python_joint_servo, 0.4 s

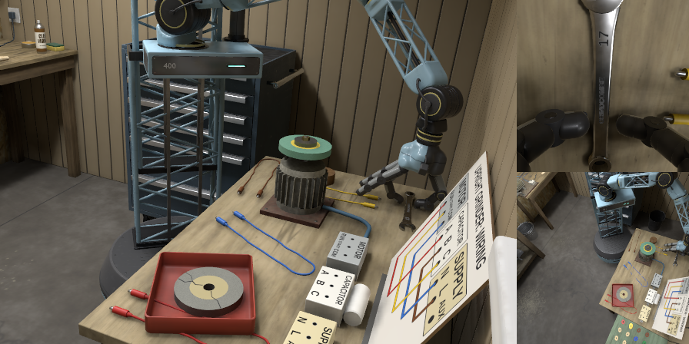R joints -54 66 -25 74 28 50 149, 672 498 8, -4 -7 -100, -59 -81 8, 26, tips 0 -26 158, 30 124 157, 0 24 160, -30 124 157. Torso joints 564. Base. Camera 1642 -234 575, -87 28 -40, 28 96 7
arm.servo_j([-0.941, 1.150, -0.434, 1.293, 0.489, 0.879, 2.594])
arm.gripper.move(0.026)
arm.move_thumb(0.000, -0.026, 0.158)
arm.move_index(0.030, 0.124, 0.157)
arm.move_middle(0.000, 0.024, 0.160)
arm.move_ring(-0.030, 0.124, 0.157)
torso.move(0.564)
base.move(0.000, 0.000, 0.000)

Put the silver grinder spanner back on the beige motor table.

arm.servo_j([-0.952, 1.094, -0.450, 1.312, 0.475, 0.918, 2.599])
arm.move_thumb(0.000, -0.025, 0.158)
arm.move_index(0.030, 0.124, 0.158)
